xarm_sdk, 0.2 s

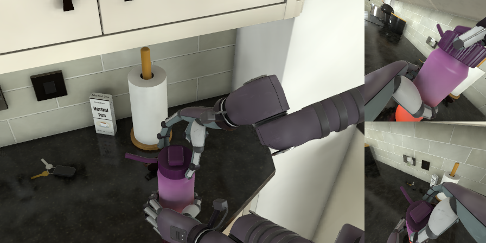R 538 84 269, 19 42 -89, 91 -41 0, 87, tips 15 -9 140, 24 93 141, 7 94 141, -9 32 70, -22 32 62. L 540 82 128, 49 -77 -42, -85 -53 -1, 68, tips 15 -2 140, 21 -84 141, 4 -87 141, -12 -89 136, -28 -81 120. Camera 193 578 934, 41 -61 -68, -83 -56 0
right.set_servo_cartesian([538.5, 83.7, 268.6, -179.9, -27.6, 65.9])
right.set_gripper_position(650)
right.move_thumb(15.0, -9.0, 139.7)
right.move_index(23.8, 93.1, 140.6)
right.move_middle(6.7, 93.6, 140.7)
right.move_ring(-9.1, 31.7, 70.4)
right.move_little(-22.1, 31.8, 62.5)
left.set_servo_cartesian([539.6, 81.9, 128.2, -178.6, -65.3, -59.3])
left.set_gripper_position(507)
left.move_thumb(15.2, -2.4, 139.8)
left.move_index(20.9, -84.4, 140.6)
left.move_middle(4.3, -86.6, 140.6)
left.move_ring(-12.2, -89.2, 135.9)
left.move_little(-28.1, -81.5, 120.4)

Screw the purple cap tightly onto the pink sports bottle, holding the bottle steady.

right.set_servo_cartesian([539.6, 83.3, 269.0, -180.2, -27.9, 66.8])
right.set_gripper_position(654)
right.move_thumb(15.0, -9.1, 139.7)
right.move_ring(-9.1, 31.7, 70.5)
right.move_little(-22.0, 31.8, 62.0)
left.set_servo_cartesian([539.7, 81.8, 127.6, -178.7, -65.2, -59.2])
left.set_gripper_position(396)
left.move_thumb(13.9, -44.3, 132.8)
left.move_index(19.9, -57.4, 134.7)
left.move_middle(4.1, -70.4, 137.3)
left.move_ring(-11.9, -81.3, 135.1)
left.move_little(-28.1, -78.8, 120.4)
